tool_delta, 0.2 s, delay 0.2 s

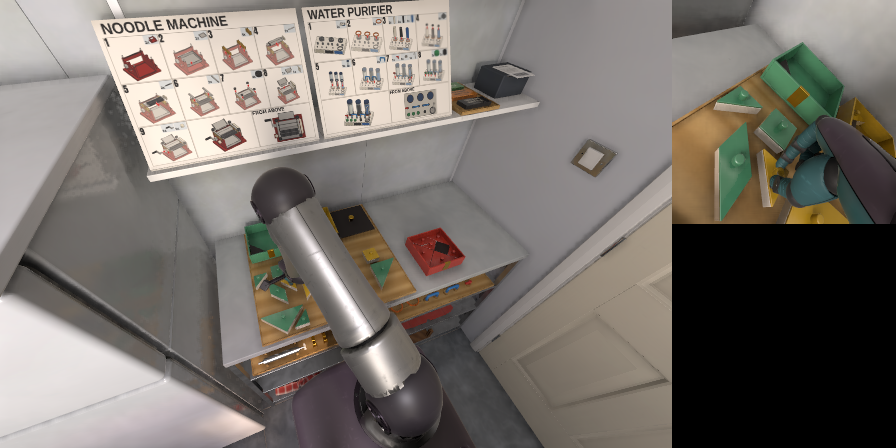R -166 830 487, 0 100 0, -49 0 87, 1, tips 15 35 125, 16 58 126, 6 44 71, -10 40 63, -21 39 57. Base. Camera 1698, 0 74 68, 100 0 0

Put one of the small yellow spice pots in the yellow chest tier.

R500501495500500500499t501505499i501494499m500500497r500500498l500501498 B500500500
